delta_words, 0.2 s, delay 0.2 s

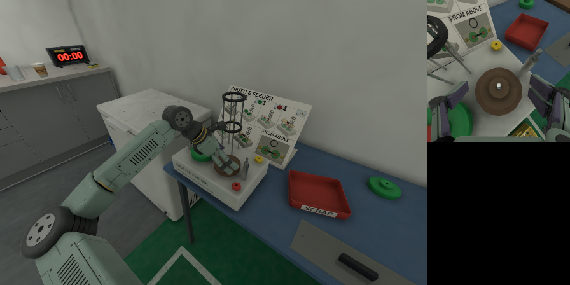R 50 419 471, 62 76 17, 26 0 -97, 110. Base. Camera 515, 0 59 80, 100 0 0

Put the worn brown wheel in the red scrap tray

R right 2 down 22 away 1 B500500500
